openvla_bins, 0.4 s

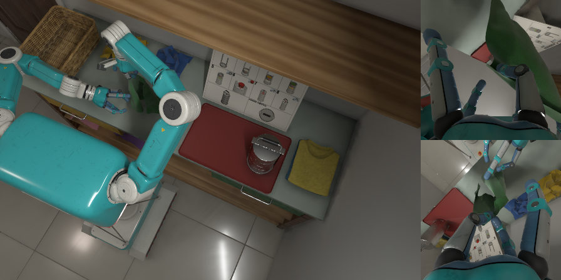R -273 -234 1126, 1 34 94, 33 -89 32, 0, tips 0 -3 123, 75 0 122, 0 10 122, -76 0 122. L -351 -145 1293, 87 29 39, 15 -93 34, 31, tips 0 22 123, 92 0 112, 0 -22 123, -92 0 112. Base. Camera 1330, 0 -34 -94

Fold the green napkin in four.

128 128 128 128 128 128 0 128 128 128 128 128 128 128 128 128 128 128 128 146 135 132 128 128 128 64 128 128 128 128 128 128 128 128 128 128 128 128 128 128 128
